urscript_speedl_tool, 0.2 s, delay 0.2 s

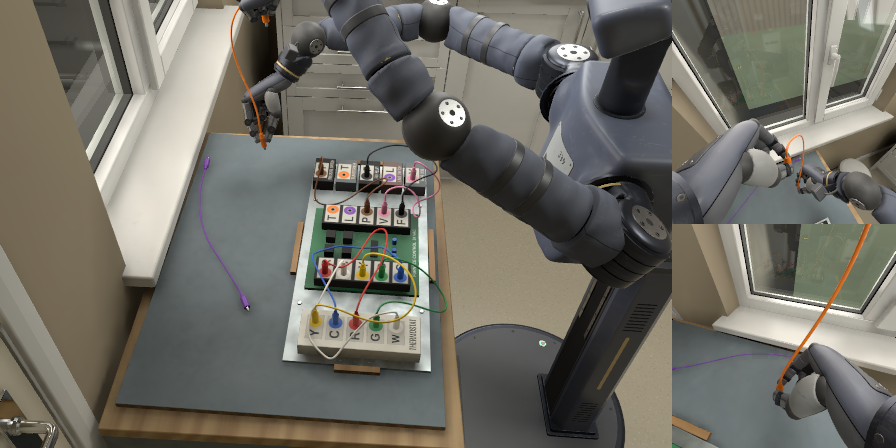R -153 829 1076, 3 85 -53, -99 9 9, 0, tips 15 35 124, 16 55 125, 6 45 63, -10 42 56, -22 42 51. L -118 519 1032, 4 86 51, 100 0 -9, 0, tips 14 -40 125, 15 -61 127, 7 -45 63, -10 -43 56, -22 -42 51. Base. Camera 977, 0 71 70, 100 -1 0

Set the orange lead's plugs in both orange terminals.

speedl(in_tool([-0.003, -0.004, -0.007, 0.00, 0.00, 0.00]), a=5) # right
rq_move(255) # right
set_thumb([0.000, 0.000, 0.000]) # right
set_index([0.000, 0.000, 0.000]) # right
set_middle([0.000, 0.000, 0.000]) # right
set_ring([0.000, 0.000, 0.000]) # right
set_little([0.000, 0.000, 0.000]) # right
speedl(in_tool([-0.011, 0.002, 0.000, 0.00, 0.00, 0.00]), a=5) # left
rq_move(255) # left
set_thumb([0.000, 0.000, 0.000]) # left
set_index([0.000, 0.000, 0.000]) # left
set_middle([0.000, 0.000, 0.000]) # left
set_ring([0.000, 0.000, 0.000]) # left
set_little([0.000, 0.000, 0.000]) # left
set_base([0.000, 0.000, 0.00])
